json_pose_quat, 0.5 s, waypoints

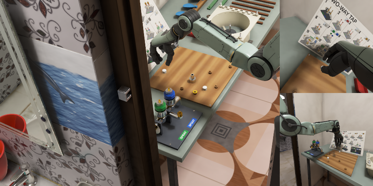R 419 540 87, 0 0 -100, 42 91 0, 23, tips 19 35 149, 31 77 150, 8 77 150, -13 48 80. Camera -1084 283 1347, 71 18 -68, 15 -98 -10
{"arm": {"position": [0.419, 0.540, 0.087], "rotation": [0.002, -0.217, -0.976, 0.000], "gripper": 0.023, "thumb": [0.019, 0.035, 0.149], "index": [0.031, 0.077, 0.150], "middle": [0.008, 0.077, 0.150], "ring": [-0.013, 0.048, 0.080]}}

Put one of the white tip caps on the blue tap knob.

{"arm": {"position": [0.443, 0.542, 0.045], "rotation": [-0.002, -0.212, -0.977, 0.001], "middle": [0.008, 0.078, 0.150]}}
